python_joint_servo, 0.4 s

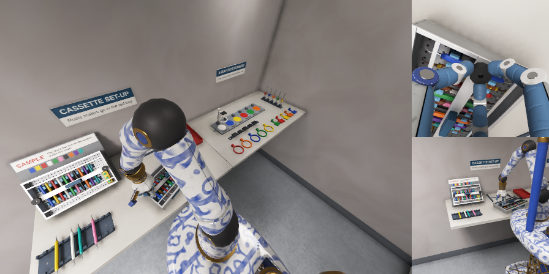R joints -12 21 11 127 -7 32 13, 396 132 63, 1 1 -100, 97 25 1, 21, tips 0 -18 146, 16 10 146, -17 9 146. Torso joints 556. Base. Camera 3 99 733, 55 -45 -71, -64 -77 0
arm.servo_j([-0.201, 0.373, 0.193, 2.209, -0.128, 0.561, 0.235])
arm.gripper.move(0.021)
arm.move_thumb(0.000, -0.018, 0.146)
arm.move_index(0.016, 0.010, 0.146)
arm.move_middle(-0.017, 0.009, 0.146)
torso.move(0.556)
base.move(0.000, 0.000, 0.000)

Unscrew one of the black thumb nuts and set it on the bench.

arm.servo_j([-0.015, 0.398, 0.410, 2.203, -0.287, 0.584, -0.549])
arm.gripper.move(0.006)
arm.move_thumb(0.000, -0.002, 0.138)
arm.move_index(-0.004, -0.004, 0.134)
arm.move_middle(0.004, -0.001, 0.134)
